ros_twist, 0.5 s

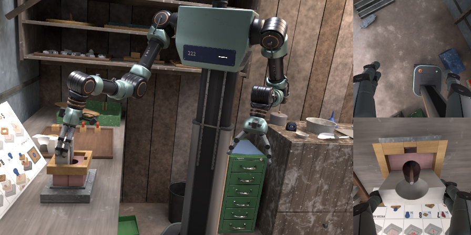R 580 -346 969, 13 -19 -97, 85 53 1, 104, tips 0 -61 146, 12 61 147, -12 60 147. L 270 251 977, 30 0 -95, 0 -100 0, 126, tips 0 75 145, 12 -74 147, -12 -74 147. Base. Camera 1341 369 1377, -90 -36 -26, -39 91 10

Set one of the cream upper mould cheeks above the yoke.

right_twist: {linear: {x: 0.000, y: 0.000, z: 0.004}, angular: {x: 0.00, y: 0.00, z: 0.00}}
right_gripper: {position: 0.119}
right_thumb: {thumb_x: 0.000, thumb_y: -0.073, thumb_z: -0.001}
right_index: {index_x: 0.000, index_y: 0.060, index_z: -0.002}
right_middle: {middle_x: 0.000, middle_y: 0.062, middle_z: -0.002}
left_twist: {linear: {x: 0.000, y: 0.000, z: 0.000}, angular: {x: 0.00, y: 0.00, z: 0.00}}
left_gripper: {position: 0.126}
left_thumb: {thumb_x: 0.000, thumb_y: 0.000, thumb_z: 0.000}
left_index: {index_x: 0.000, index_y: 0.000, index_z: 0.000}
left_middle: {middle_x: 0.000, middle_y: 0.000, middle_z: 0.000}
cmd_vel: {linear: {x: 0.000, y: 0.000}, angular: {z: 0.000}}
